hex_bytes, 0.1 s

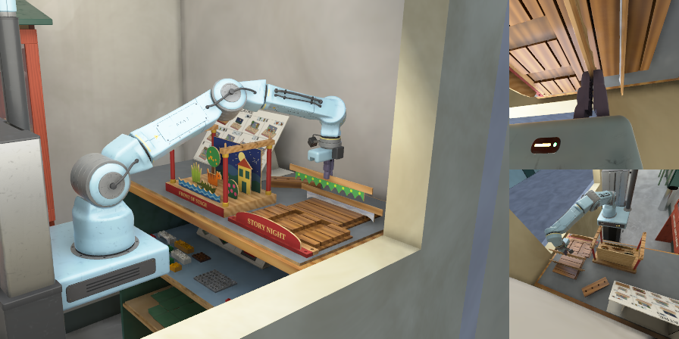R 234 460 1529, 0 100 0, 75 0 66, 3. Camera 603, 0 28 96, 100 -1 0

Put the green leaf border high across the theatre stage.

80B7D86D9800800800FFF
